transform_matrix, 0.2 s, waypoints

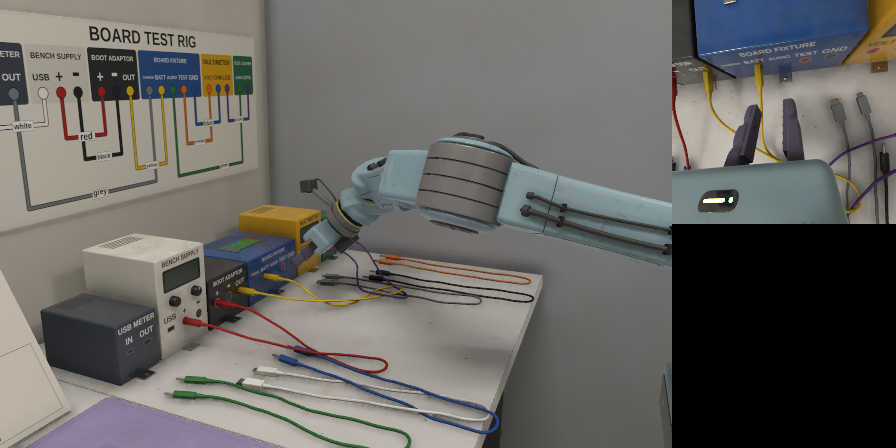R 768 -102 83, 71 6 -70, 9 -100 1, 27. Base. Camera 279 797 393, 42 -88 -24, -90 -43 0
matrix: 0.699 0.089 0.709 0.768 0.068 -0.996 0.057 -0.102 0.712 0.008 -0.703 0.083; gripper: 0.027
base: 0.000 0.000 0.000

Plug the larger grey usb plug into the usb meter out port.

matrix: 0.701 0.141 0.699 0.745 0.101 -0.990 0.098 -0.136 0.706 0.002 -0.708 0.083
